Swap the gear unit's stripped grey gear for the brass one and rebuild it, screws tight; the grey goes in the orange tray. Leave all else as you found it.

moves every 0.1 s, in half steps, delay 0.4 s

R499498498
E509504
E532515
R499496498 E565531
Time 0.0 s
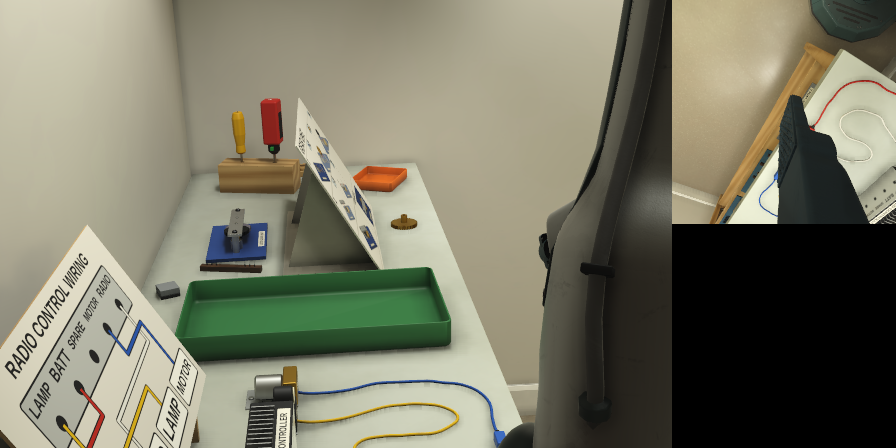C520 R578611429500600501403500477090e547481367

E598547
E623558
E636564
E634563
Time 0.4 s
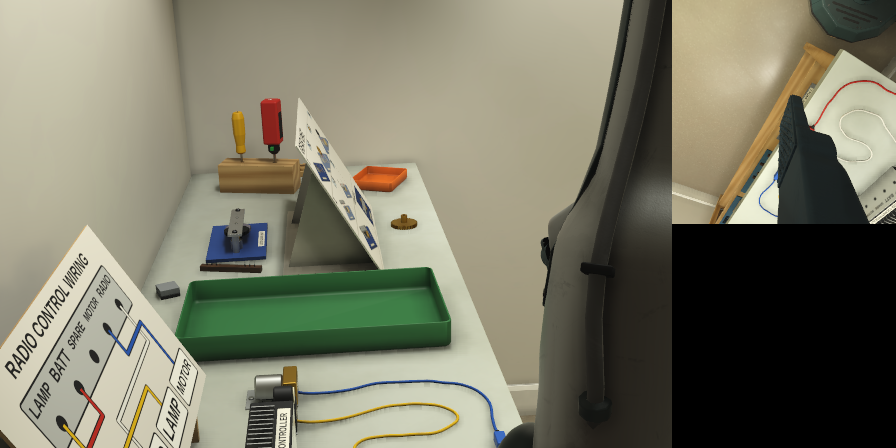C520 R578611429500600500403500477090e547481367

E617555
E588541
E552525
hold
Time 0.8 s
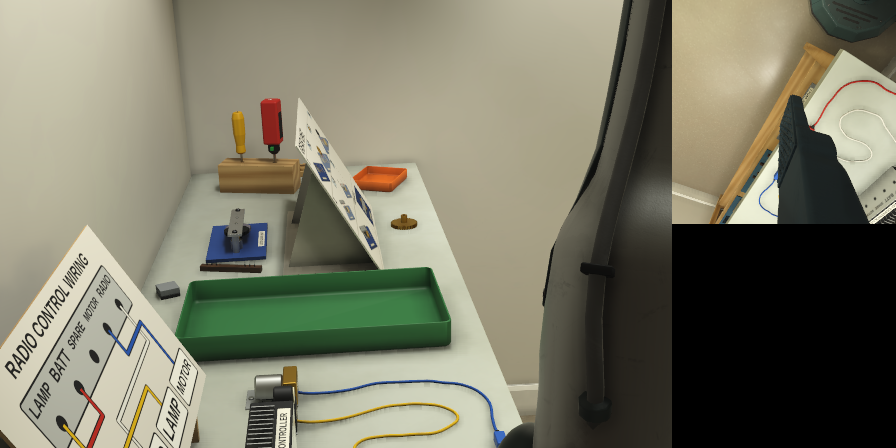C520 R578611429500600500403500477090e547481367

hold
hold
hold
hold
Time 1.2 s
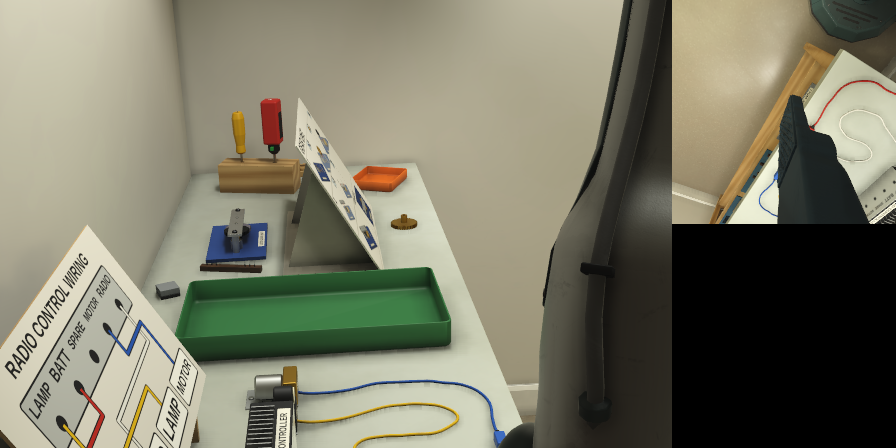C520 R578611429500600500403500477090e547481367

hold
R492490498507510497472
R483480502514522495500
R474468505520534494500
R470460514527544494500
R470456526534552497500
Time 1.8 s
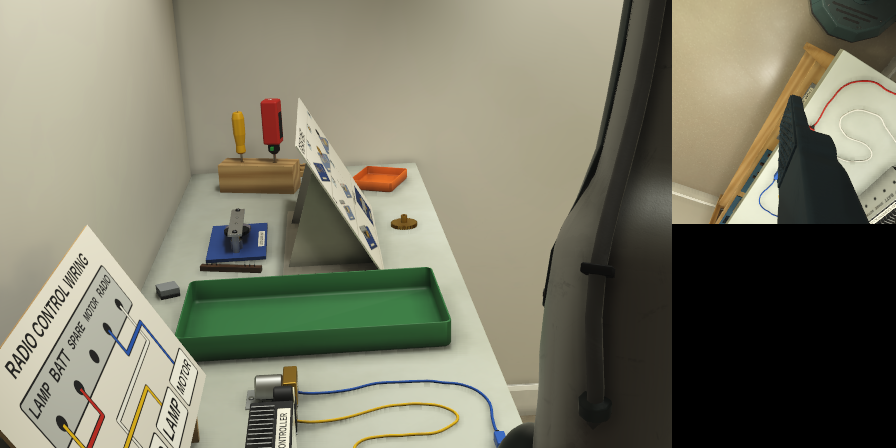C520 R578611429500600500403500477090e547481367

R474454538538556500500
R484456554539558506500
R491460570541556509500
R491464582543554514500
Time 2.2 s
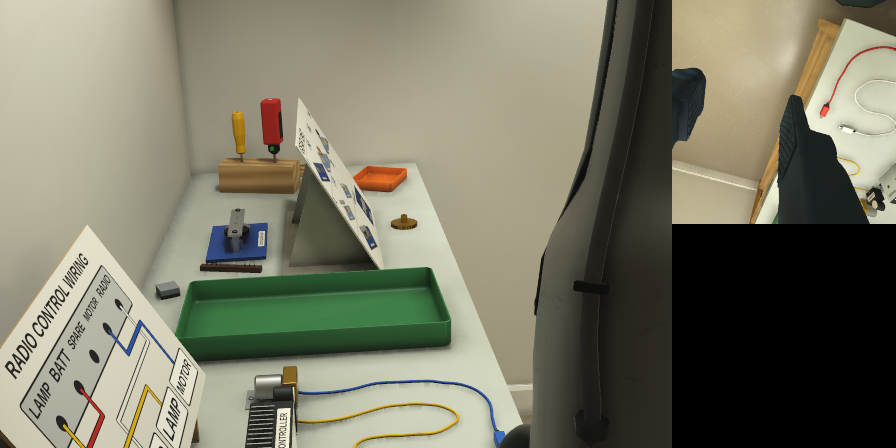C520 R573605431506599514400506501062e540476358

R485466584544554520500
R468468578545552527500
R455470566546546531500
R457476545536534526500
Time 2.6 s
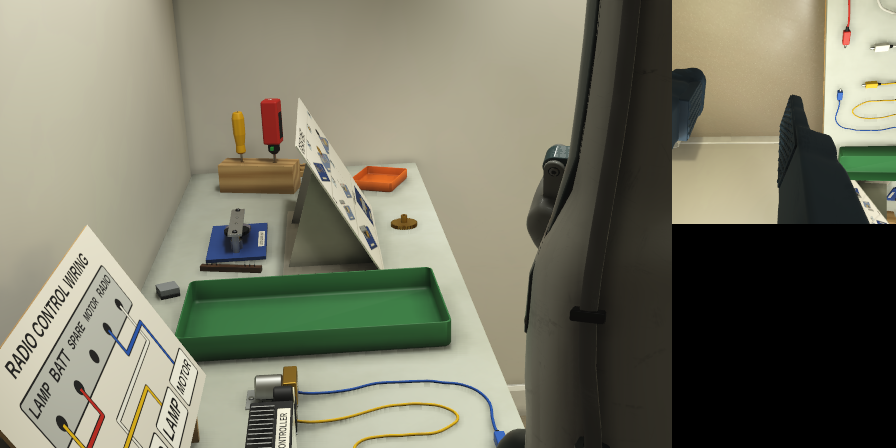C520 R569596442514592538410496544062e535474351

R463484527525522521500
R466486522522518519500
R466488521521514519500
R467490517517512518500
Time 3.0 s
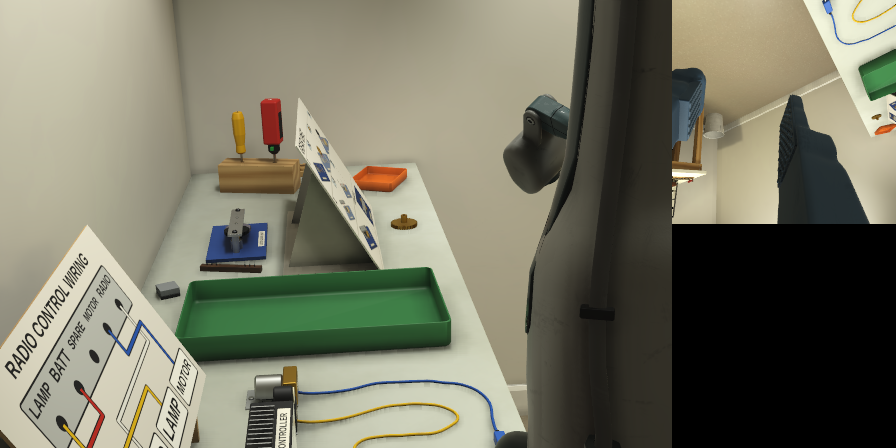C520 R563590459517579560436462567062e534474353

R474492512512510516500
R485494505508506508500
hold
hold
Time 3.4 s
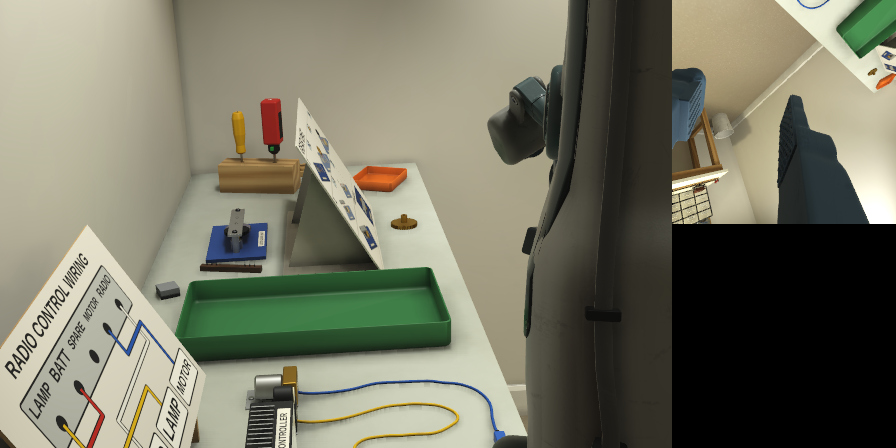C520 R556587465515570570454442568062e532474354

hold
hold
R499496496
hold
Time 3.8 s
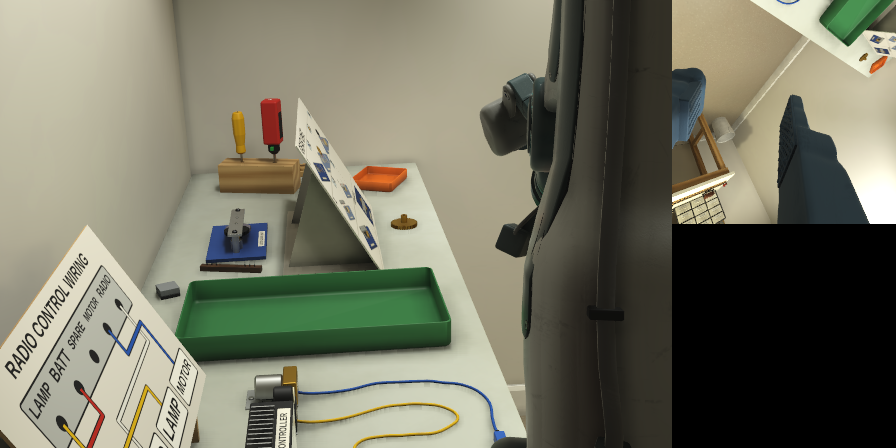C520 R553586467514566574462435566062e532474355

R499496496
hold
hold
B500499501
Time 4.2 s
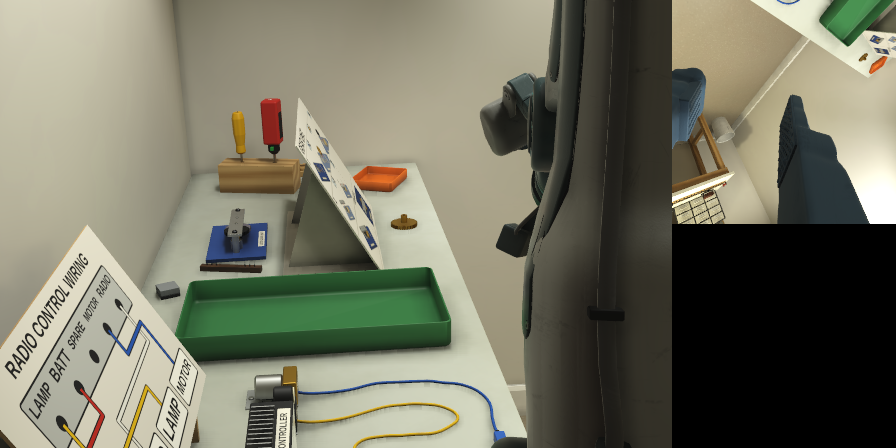C520 R553586467514566574462435566062e532474355

B499496505
B499490511
B498483519
B497476527
B496470534
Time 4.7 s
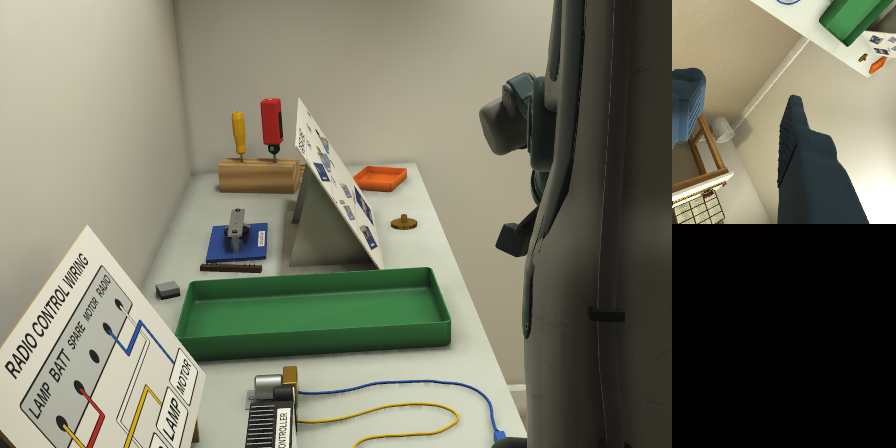C520 R553586467514566574462435566062e532474355

B496464541
B496459547
B495454553
B495448558
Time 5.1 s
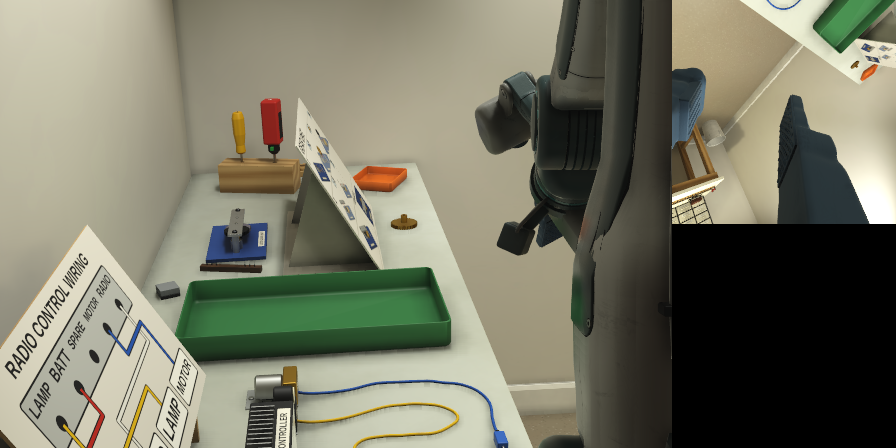C520 R551586469510566574458435564062e537474356

B495444563
B495440568
R501498498 B494436572
B494433575
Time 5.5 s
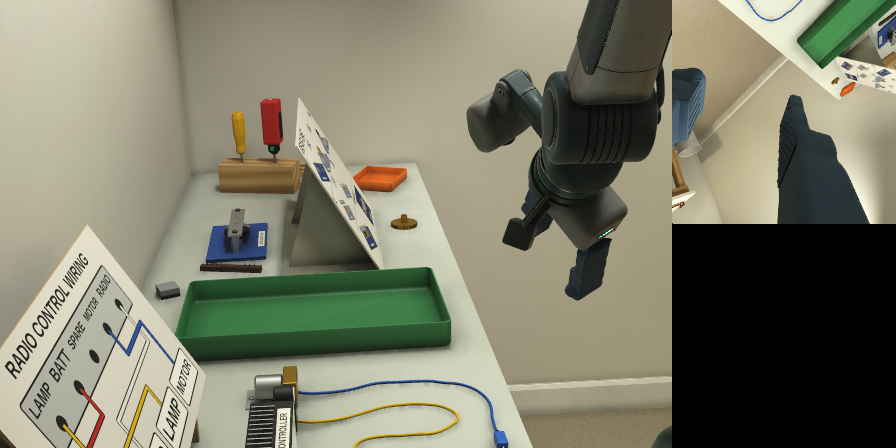C520 R547586474498566575448435556062e549474359

B495431578
B495430580
B495428581
B495427582
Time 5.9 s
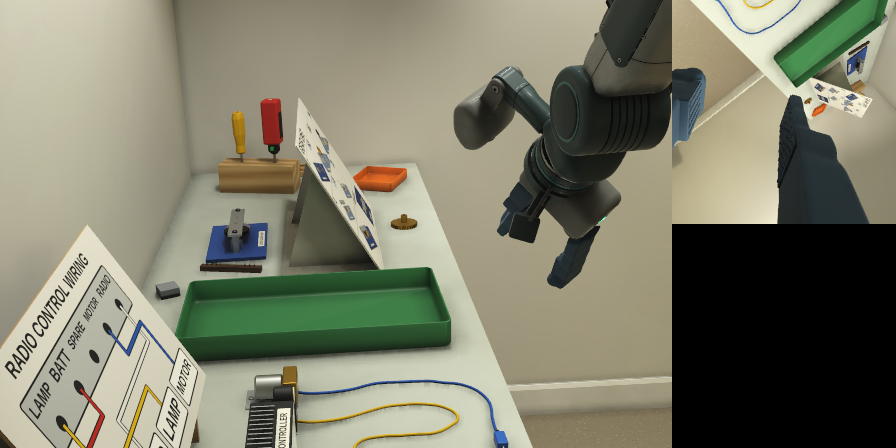C520 R542586480483566573438435544062e567474367

B495428582
B494429581
B494430580
B495431578
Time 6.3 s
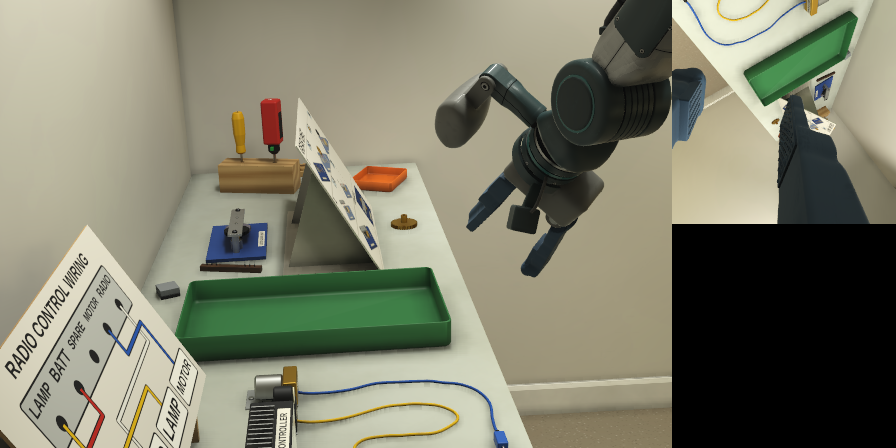C520 R533586485465566566429435528062e584474382

B495433575
B495437571
B495441567
B495444563
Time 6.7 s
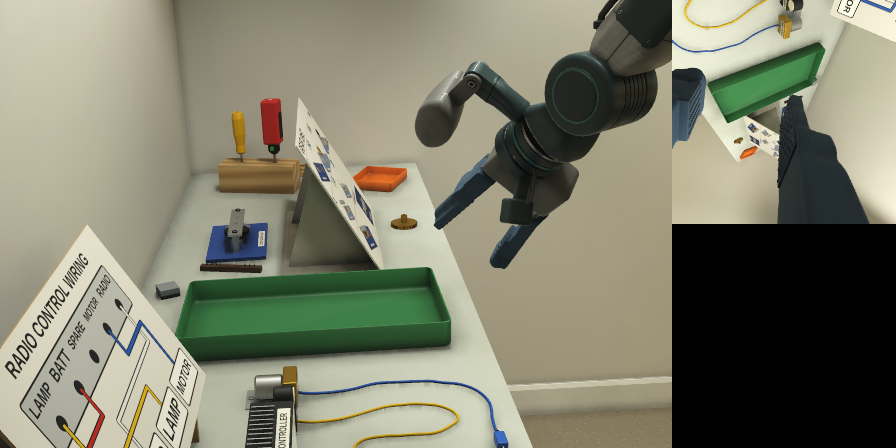C520 R525586487452566557425435512062e598474400

B495449558
B496454552
B496459546
B496465540
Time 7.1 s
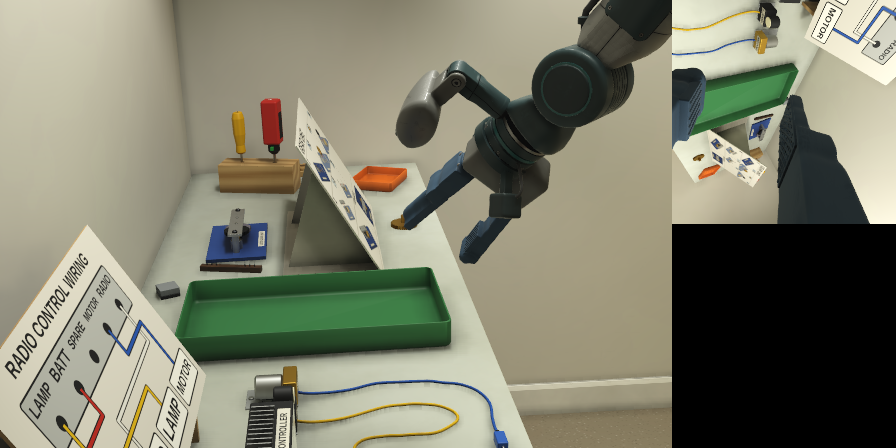C520 R516586488441566545424435495062e607474419

B496471533
B497477526
B498484519
B499490511
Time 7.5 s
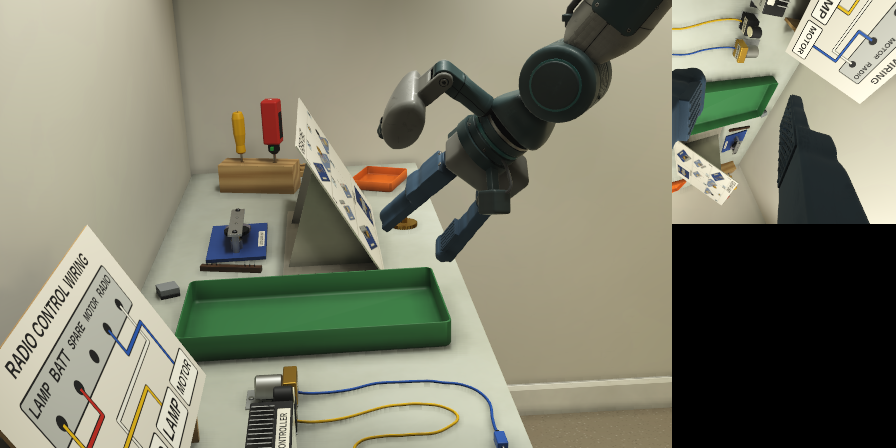C520 R508586487433566534426435482062e610474434

hold
hold
hold
hold
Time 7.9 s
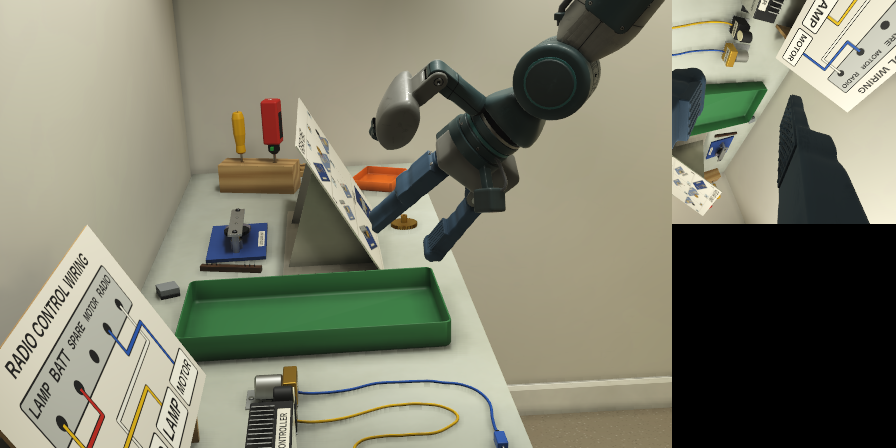C520 R506586486431566529428435476062e611474441

hold
hold
B500497500
B500493500
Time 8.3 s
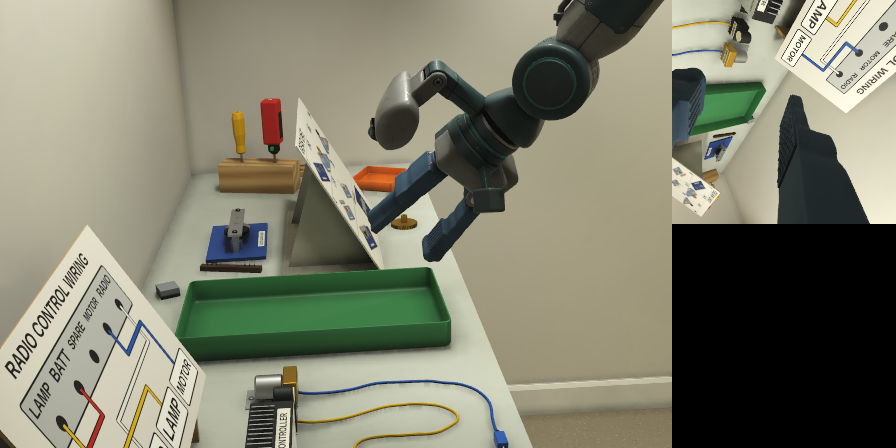C520 R506586486431566529428435476062e611474442

B500489500
B501485500
B501480500
B501476500
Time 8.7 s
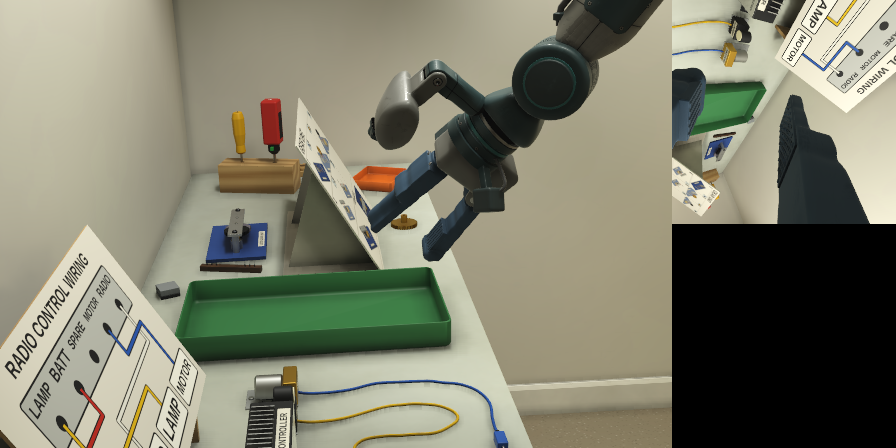C520 R506586487431566529428435476062e611474443

B501472500
B501468500
B501464500
B501460499
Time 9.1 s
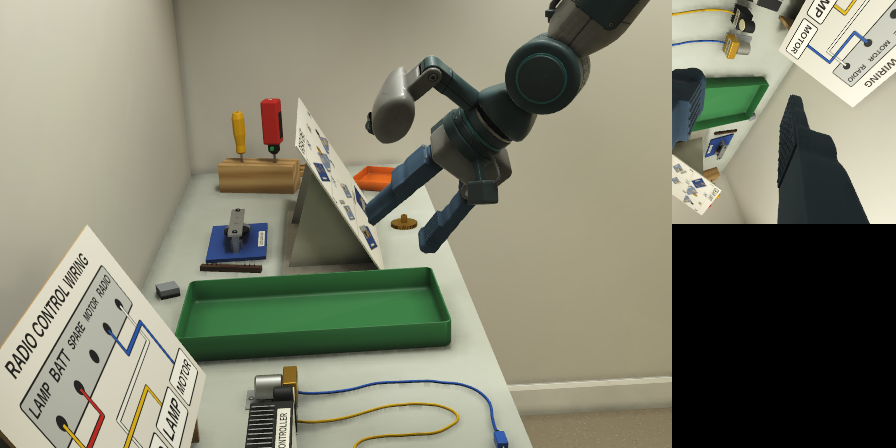C520 R505586493431566529428435476062e611474449

B502456499
B502453500
B502450500
B502446500
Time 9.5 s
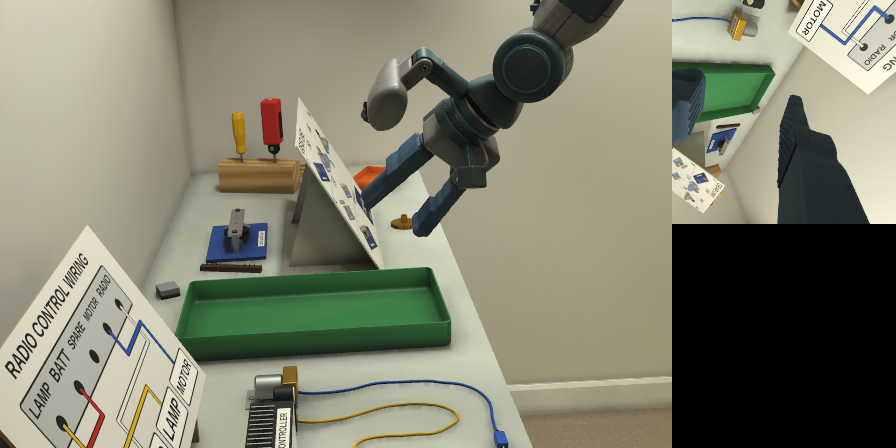C520 R504586506431566529428435476062e610474463

B502443500
B502441500
B502438499
B502435499
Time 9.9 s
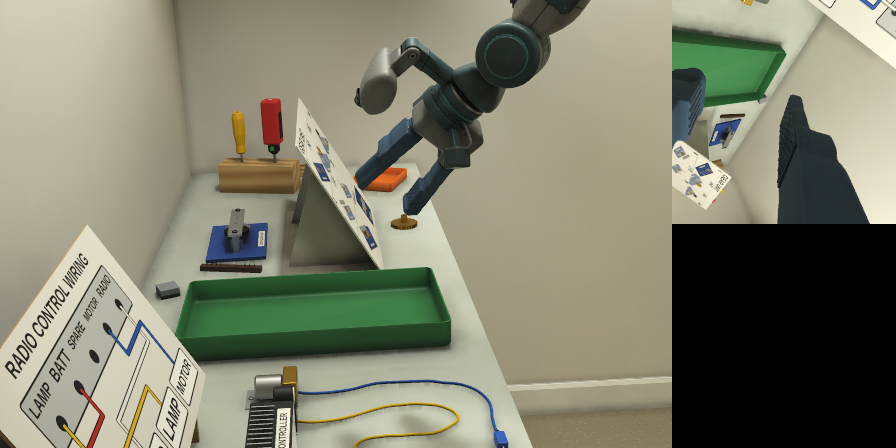C520 R503586527431566529428435476062e609474483

B502433500
B502432500
B502430500
B503428499
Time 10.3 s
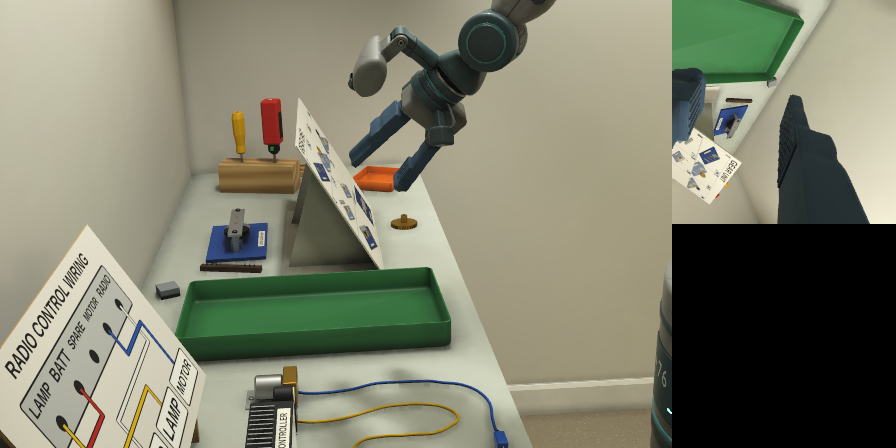C520 R501586556431566529428435476062e607474509

B503427499
B502426500
B502425500
B503425500
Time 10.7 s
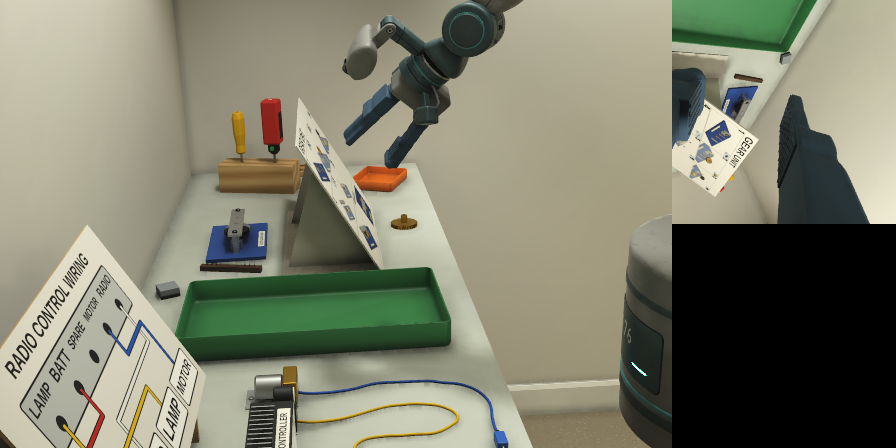C520 R500586587431566529428435476062e606474539

B503425499
B503425499
B502425500
B502426500
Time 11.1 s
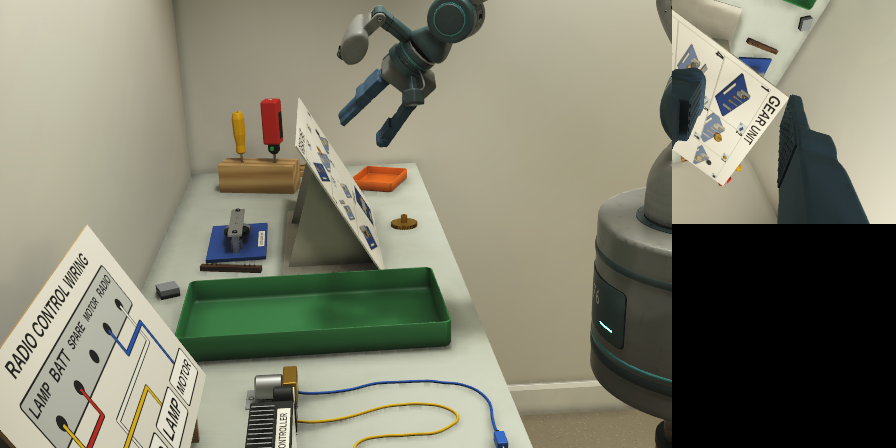C520 R498586620431566529428435476062e604474571

B503427500
B503428499
B502429499
B502430500
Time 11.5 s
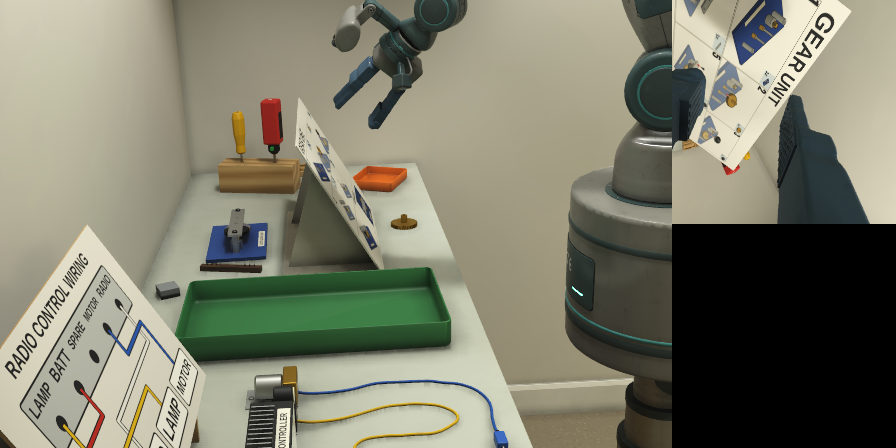C520 R496586653431566529428435477062e602474604

B503432500
B503434500
B502437500
B502440500
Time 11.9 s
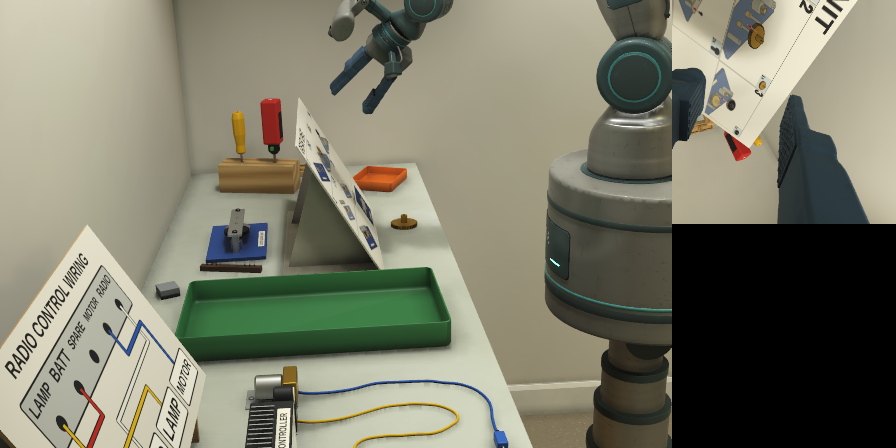C520 R495586681431566529427435477062e600474636

B502442499
B502445499
B501448500
B501451500
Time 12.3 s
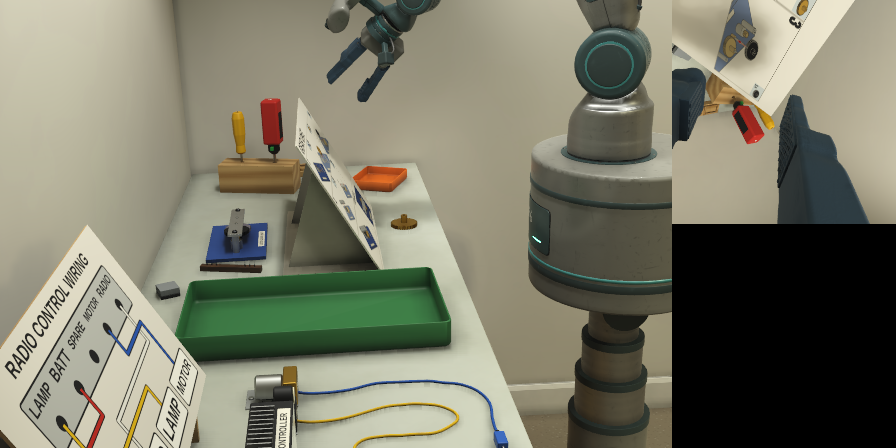C520 R493586713431566529428435477062e599474665

B502454500
B502458500
B501462500
B501466500
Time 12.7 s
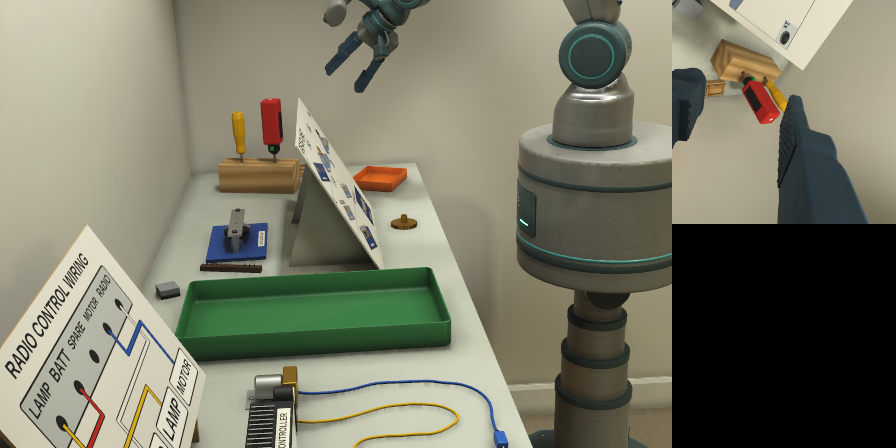C520 R492586734431566530427435477062e597474689

B501470500
B501475500
B501479500
B501482500
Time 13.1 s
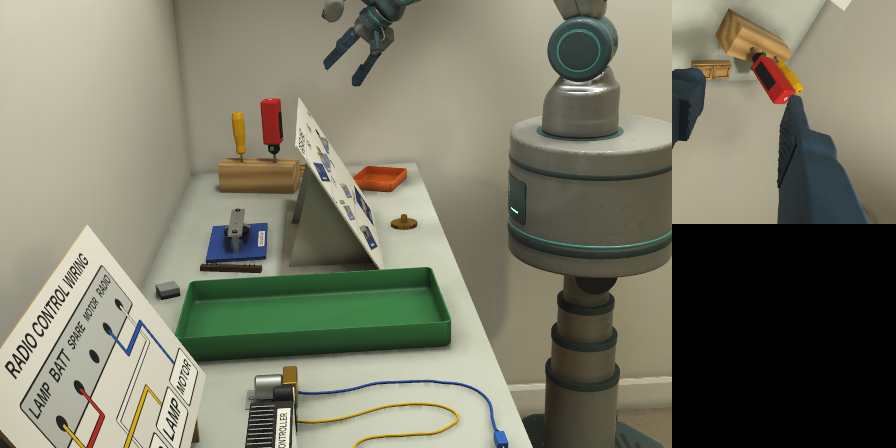C520 R491586755431566530427435477062e596474708

B500486500
B500491499
hold
hold
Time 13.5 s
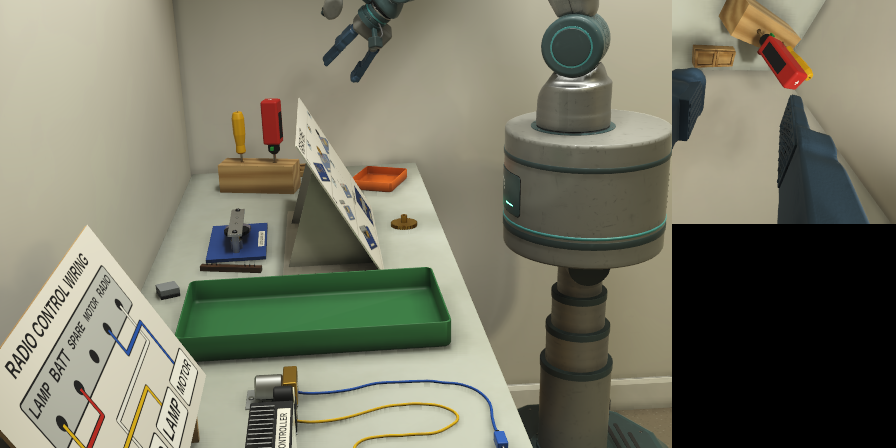C520 R491586765431566530428435477062e596474719

R500498498
R486498507492504494500
R469502513483508487500
R445512519477512477500
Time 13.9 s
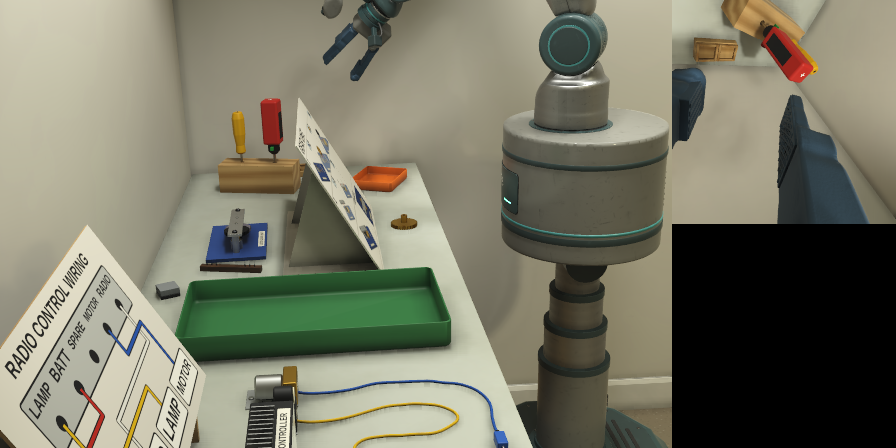C520 R491586769431566530427435477062e596474724

R427522518474514469500
R417532517474514464500
R415538516473512460500
R417536517475512460500
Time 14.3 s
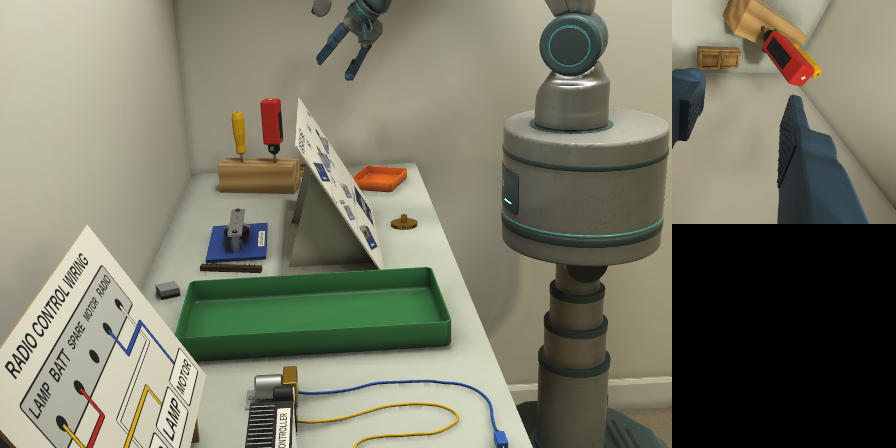C520 R485587770437573527422439485062e593475725

R420530521478512460500
R432522523482512466500
R444514523486510471500
R452508521488508475500
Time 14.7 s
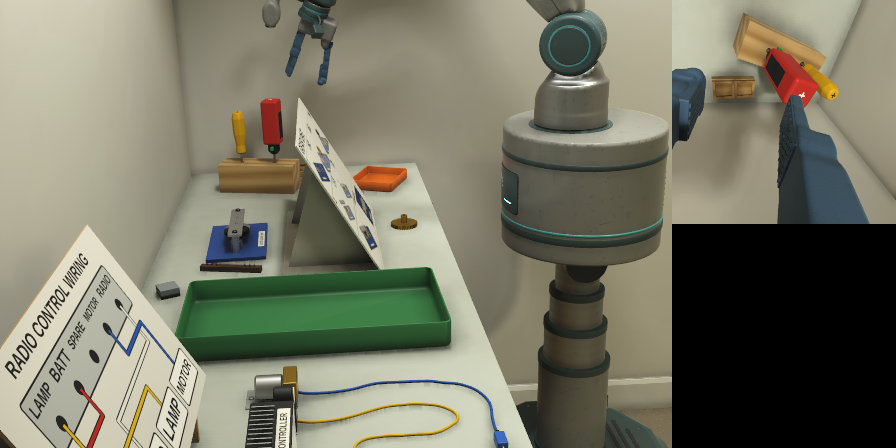C520 R469594774460590516409459502062e571486733

R462504516491508481500
R474502513496506487500
R489498506499502494500
R498496500500500498500
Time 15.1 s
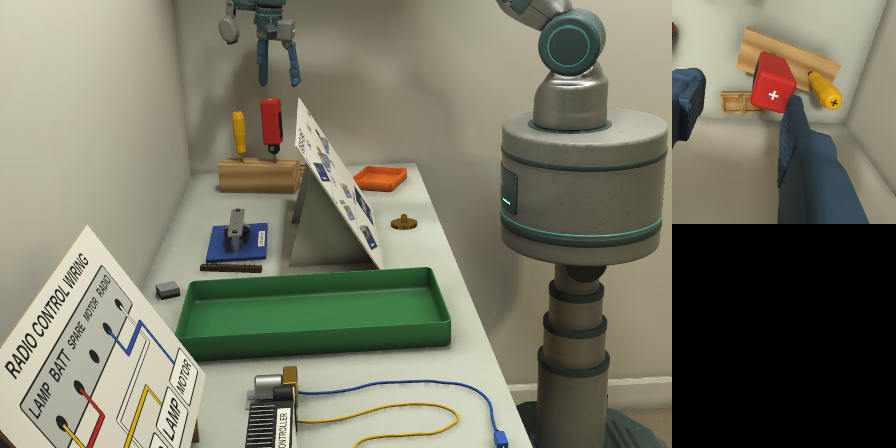C520 R452601780491599504402490515062e547509742

hold
hold
hold
R509512494500502502500
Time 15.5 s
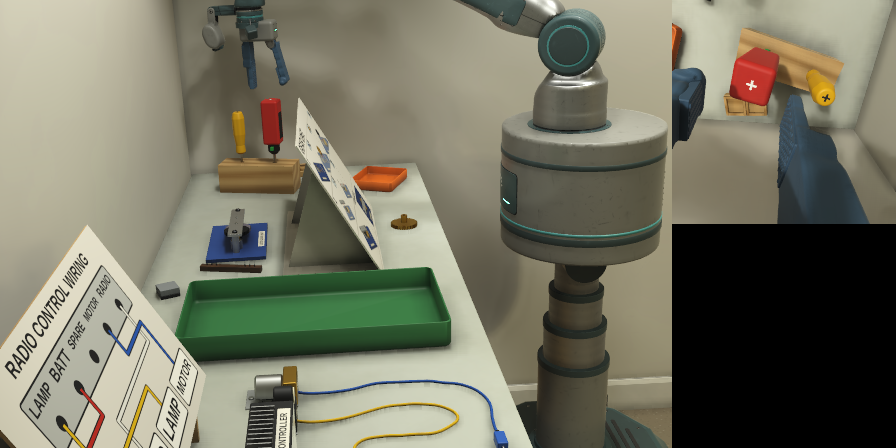C520 R447602782500600500402500519062e536527747

R514528489
R514542491
R509556494500502500500
R505566497
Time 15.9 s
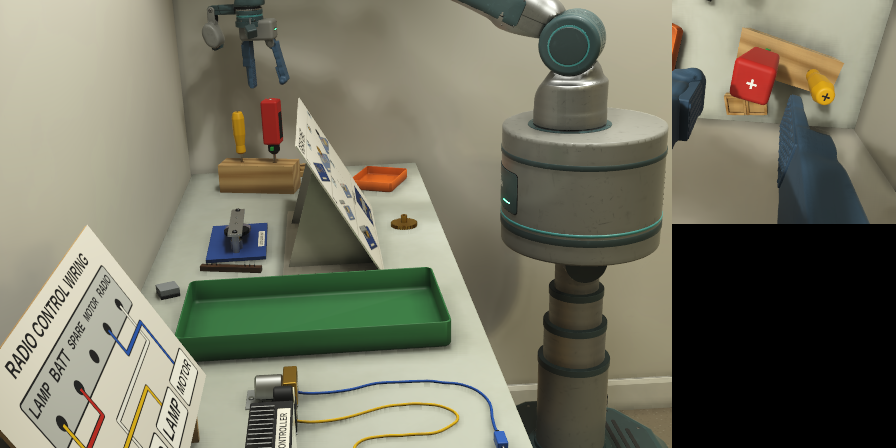C520 R447602782500600500402500519062e535528747

R502564498
R503552497
R505540497
R507524496
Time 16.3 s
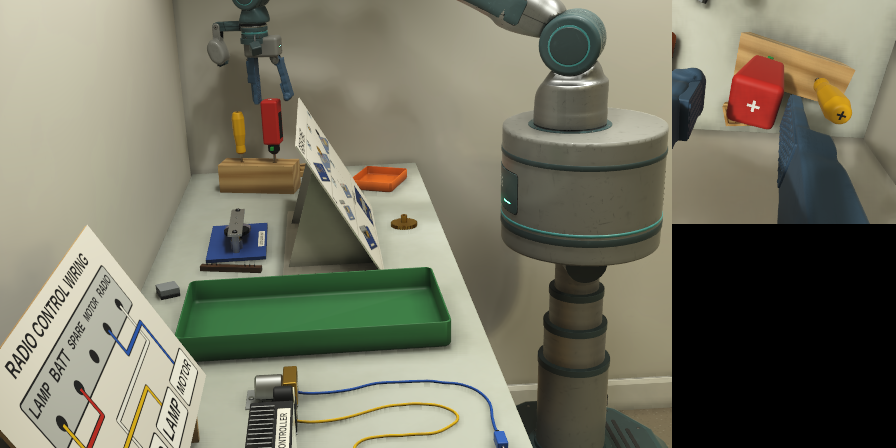C520 R449613781500600500402500521062e536526747

R509514496
hold
hold
hold
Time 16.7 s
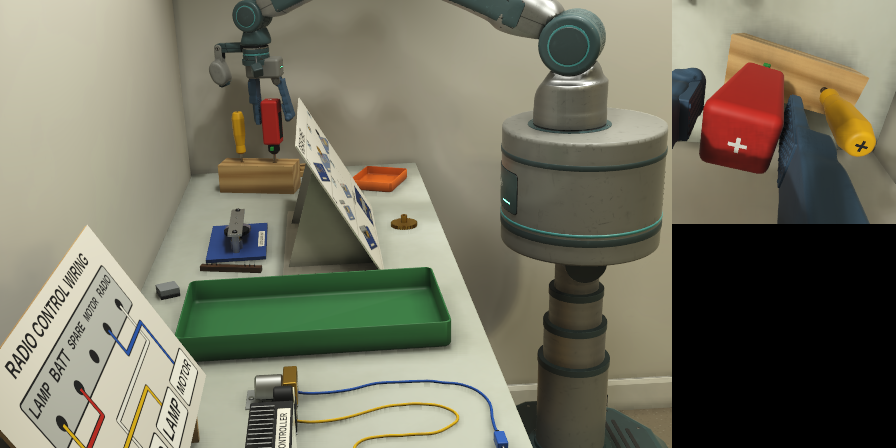C520 R449625781500600500402500521062e534531748

R503498497500500500460
R503498497500500500460
R503498497500500502460
R503496497500500502460
R502496500500500500460
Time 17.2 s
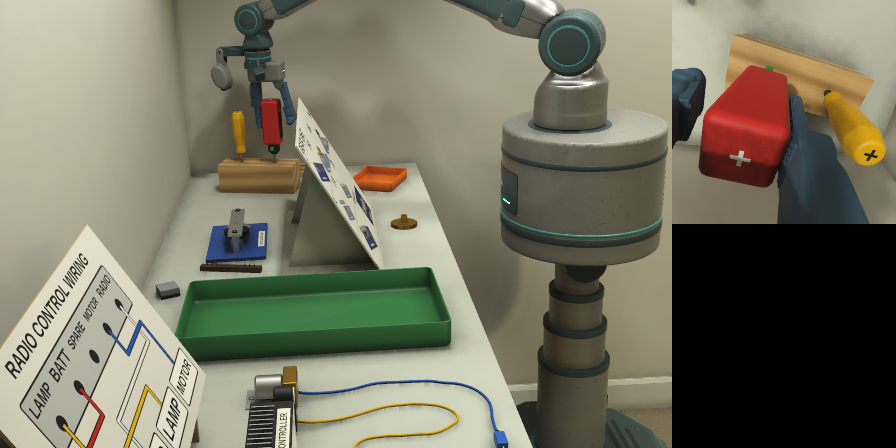C520 R450626781500600500402500521062e534530748

R500496500500500500490
R502496498500500500490
R502494498500500502490
hold
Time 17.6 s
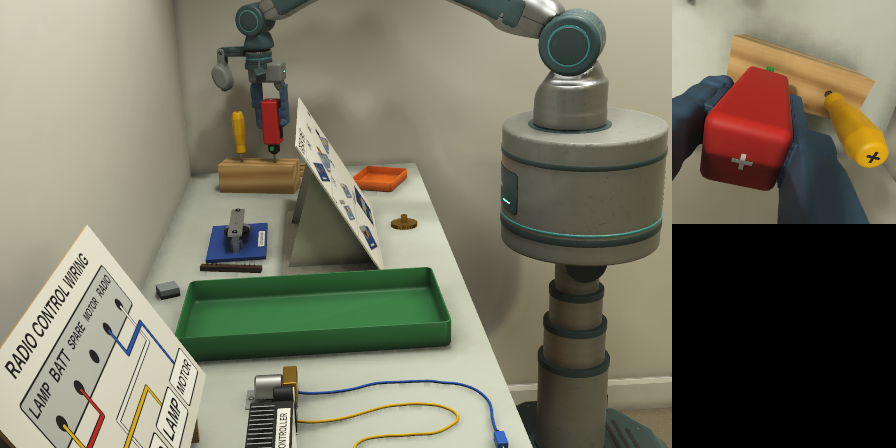C520 R450626780499600500402499521041e535530748

hold
hold
hold
R502478498
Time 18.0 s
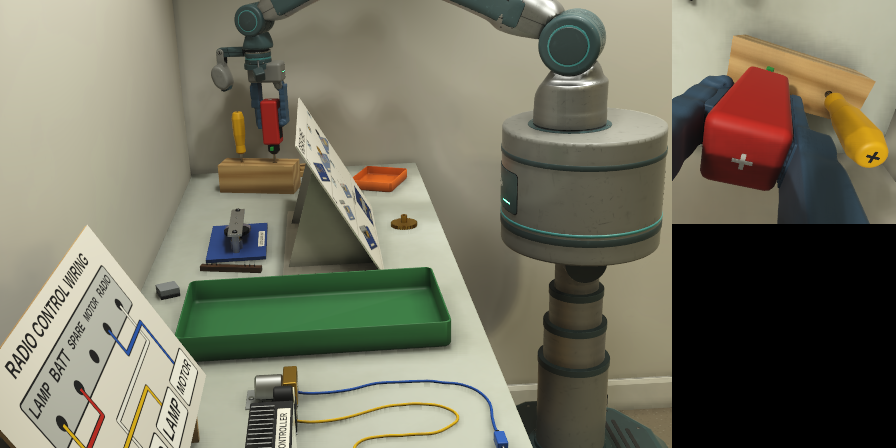C520 R450626780500600500402500521041e534530748

R502458498
R504432499
R504418499
R503418497
R503432497
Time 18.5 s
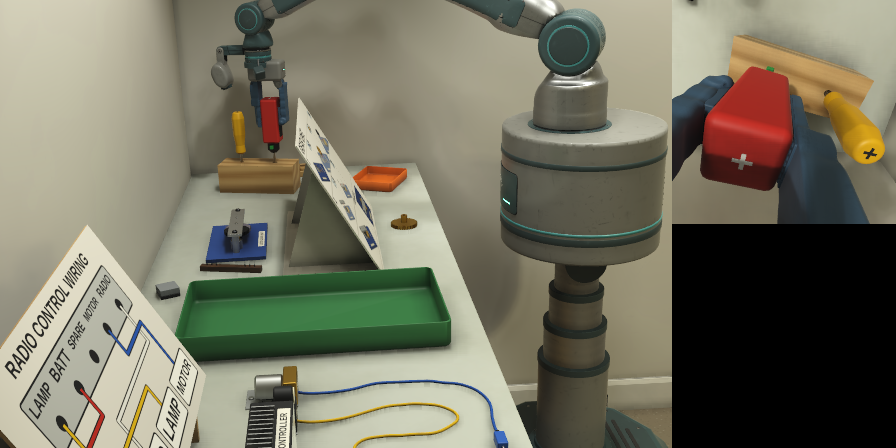C520 R450624780500600500402500521041e535530748

R510456500503496503500
R525476503506492511500
R546484505510486520500
R560480507515482528500
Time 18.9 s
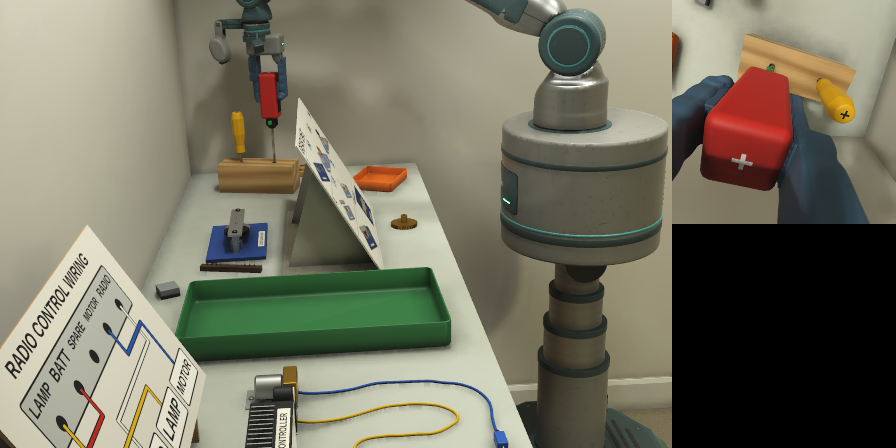C520 R450608780499600500402499521041e538524747

R575478511521478533500
R584478512527474537500
R591480513533472535500
R595480513537472535500
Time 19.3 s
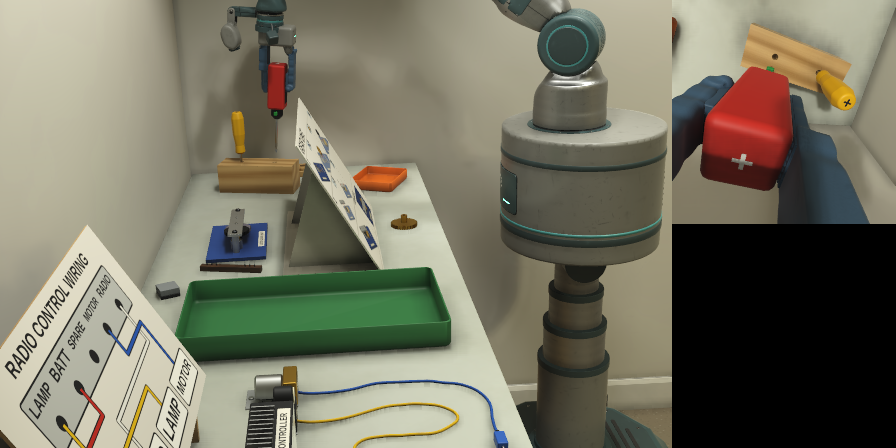C520 R456604782487599505402487513041e546511744

R586484510538474526500
R574492507533476515500
R562496503531476508500
R568502504536474504500
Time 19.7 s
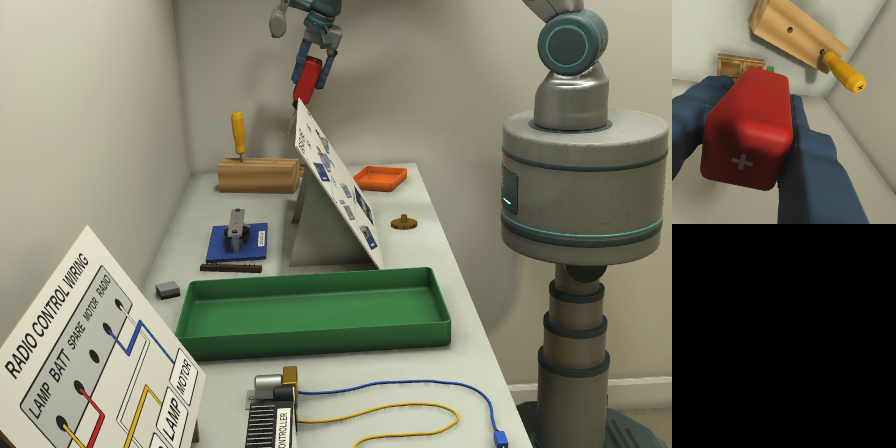C520 R474600785457588521410459487041e569489738

R587514500545466495500
R600530493553456481500
R601544489549450466500
R600550489538450452500
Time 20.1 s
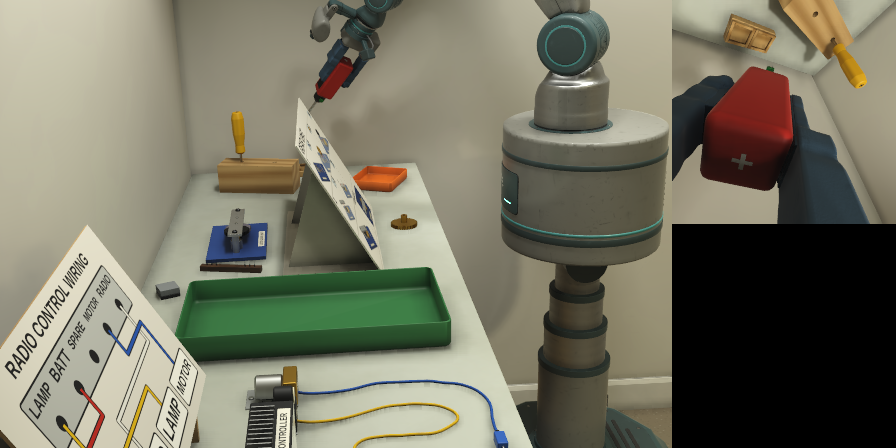C520 R489599787441574533421455459041e582481734

R605544494524452445500
R595532499512462449500
R564514502505476465500
R534504502500488480500
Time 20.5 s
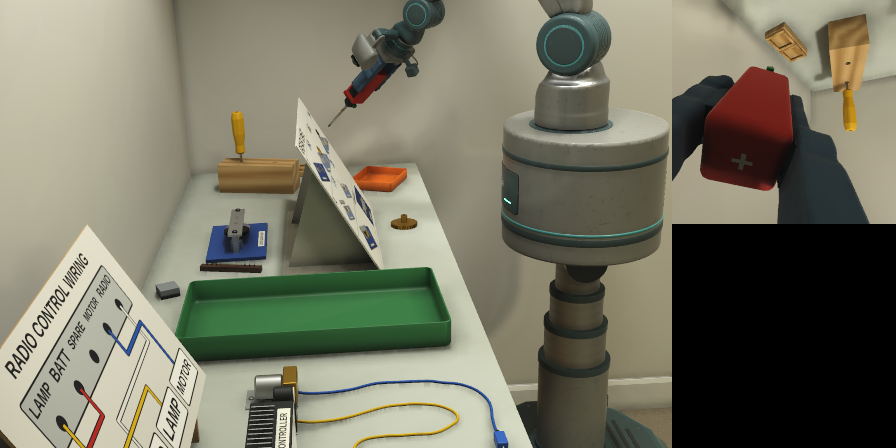C520 R508605786440570539434484427041e588478734

R522500502499494487500
R524500502500494487500
R525500500498494488500
R523500501499494490500
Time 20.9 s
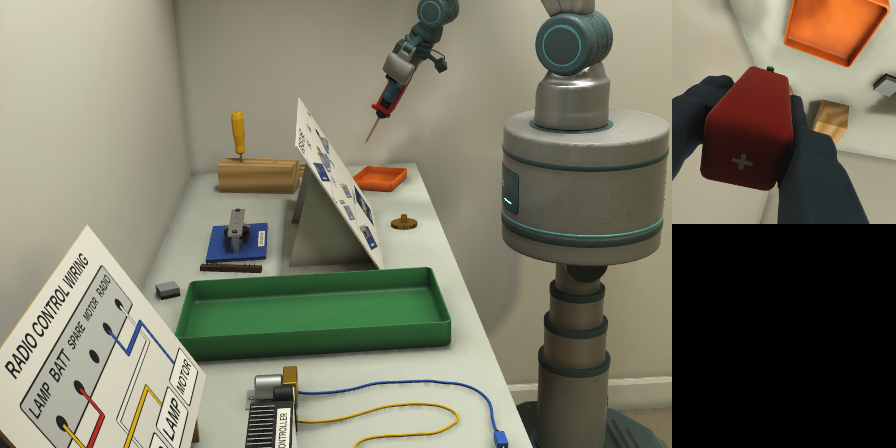C520 R527613786456584533458513410041e593477735

R526500504501494489500
R529500508500494487500
R528498505499492488500
R547506504492484477500
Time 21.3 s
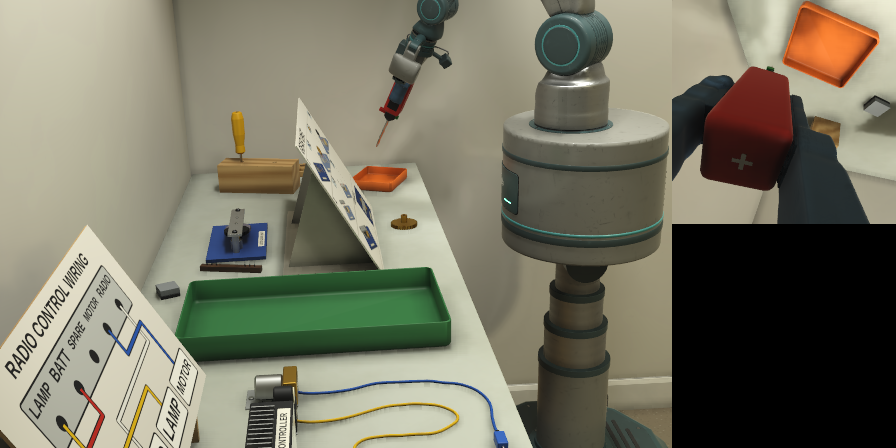C520 R531615786463588530464516408041e594477735

R578518506483474463500
R585534507480472461500
R576546508483478468500
R557552504485484477500
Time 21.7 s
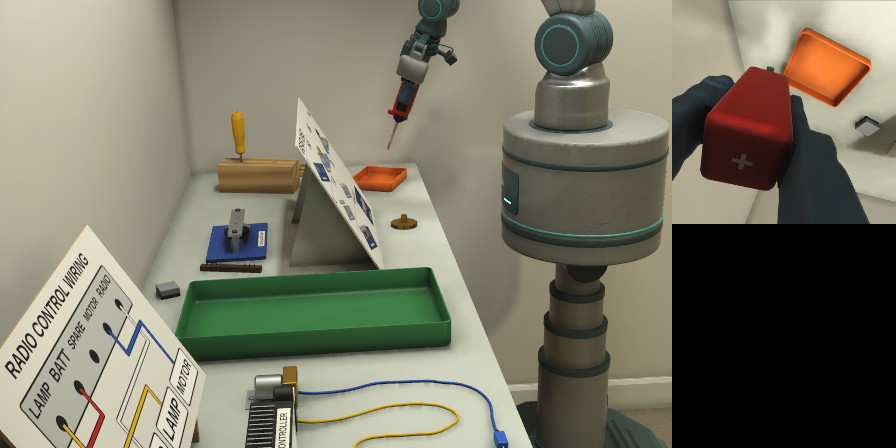C520 R537616787470592527472518406041e595476735

R540554501489486485500
R530554500491490488500
R522556499494494492500
R516556500496496494500
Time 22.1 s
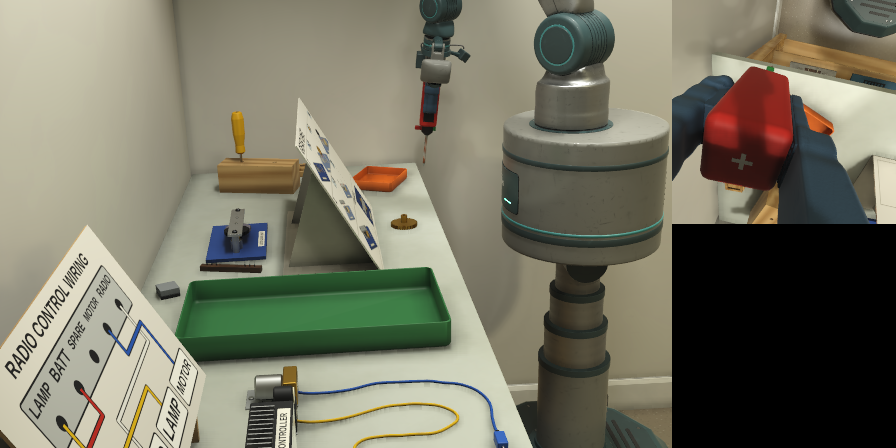C520 R553625789491599509493508401041e593479743

R514558500498496496500
R510558498498496498500
R506558498
R502548498
